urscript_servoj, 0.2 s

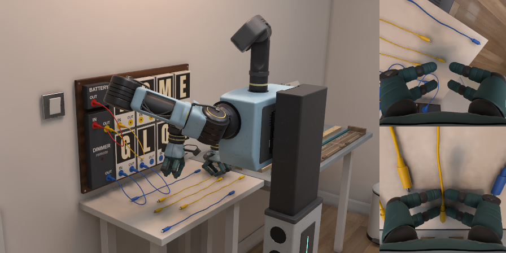R joints 77 62 -109 112 71 -65 55, 393 -258 -9, 0 0 -100, 100 0 0, 5, tips 19 -10 108, 19 10 108, -19 12 108, -19 -12 108. L joints 117 38 -123 138 92 -73 28, 302 146 132, 1 16 -99, -42 89 14, 18, tips 19 17 109, 19 -17 109, -19 -17 109, -19 16 109. Torso joints 704. Base. Camera -683 1263 741, 61 -75 -27, -77 -63 1
servoj([1.3448, 1.0858, -1.8994, 1.9615, 1.2445, -1.1329, 0.9674]) # right
rq_move(245) # right
set_thumb([0.019, -0.010, 0.108]) # right
set_index([0.019, 0.010, 0.108]) # right
set_middle([-0.019, 0.012, 0.108]) # right
set_ring([-0.019, -0.012, 0.108]) # right
servoj([2.0337, 0.6596, -2.1512, 2.4008, 1.6133, -1.2813, 0.4925]) # left
rq_move(214) # left
set_thumb([0.019, 0.017, 0.109]) # left
set_index([0.019, -0.017, 0.109]) # left
set_middle([-0.019, -0.017, 0.109]) # left
set_ring([-0.019, 0.016, 0.109]) # left
set_torso([0.704])
set_base([0.000, 0.000, 0.0000])

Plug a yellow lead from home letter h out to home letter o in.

servoj([1.3373, 1.0800, -1.9037, 1.9506, 1.2414, -1.1250, 0.9664]) # right
rq_move(254) # right
set_thumb([0.019, -0.006, 0.109]) # right
set_index([0.019, 0.006, 0.109]) # right
set_middle([-0.019, 0.014, 0.109]) # right
set_ring([-0.019, -0.014, 0.109]) # right
servoj([2.0346, 0.6586, -2.1491, 2.3983, 1.6170, -1.2827, 0.4901]) # left
set_ring([-0.019, 0.017, 0.109]) # left
set_base([0.000, 0.000, -0.0001])
